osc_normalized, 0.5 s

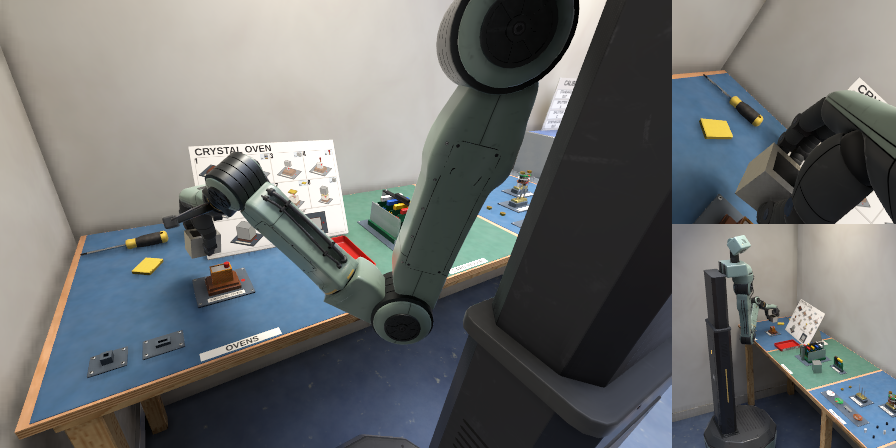R 446 316 132, 31 3 -95, 93 22 31, 46, tips 20 18 149, 31 84 150, 8 83 150, -13 52 67. Base. Camera -196 345 483, 77 -43 -46, -46 -89 6

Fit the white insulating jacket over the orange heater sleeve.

[-0.103, -0.146, -0.124, -0.086, -0.036, -0.230, 0.46, 0.000, 0.000, 0.000, 0.000, 0.000, 0.000, 0.000, 0.000, 0.000, 0.000, 0.000, 0.000, 0.000, 0.000, 0.000]
